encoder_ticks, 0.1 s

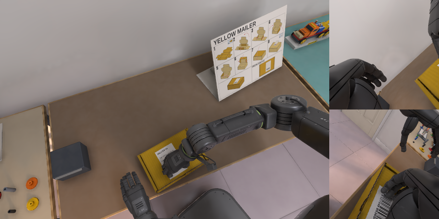R joints 47 26 -75 109 58 -65 -3, 372 41 92, -10 -8 -99, 19 98 -10, 50, tips 13 8 104, 18 71 105, 4 70 105, -10 71 102, -23 73 92. L joints -8 56 -40 136 144 52 -105, 413 186 139, 58 -3 -82, -81 15 -57, 60, tips 13 -3 104, 18 -75 105, 3 -75 106, -11 -76 102, -23 -78 91. Torso joints 773. Base. Camera 296 134 793, 39 -25 -89, -59 -81 -3
2587,2344,1194,3288,2710,1309,2018,50,13,8,104,18,71,105,4,70,105,-10,71,102,-23,73,92,1957,2691,1595,3599,3684,2642,857,60,13,-3,104,18,-75,105,3,-75,106,-11,-76,102,-23,-78,91,773,0,0,2048

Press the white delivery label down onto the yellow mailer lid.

2578,2388,1199,3313,2723,1318,2000,49,13,8,104,18,71,105,3,70,105,-10,71,102,-23,73,92,1958,2690,1594,3598,3685,2642,856,60,13,-3,105,18,-76,105,3,-76,106,-11,-76,102,-23,-78,91,773,0,0,2048
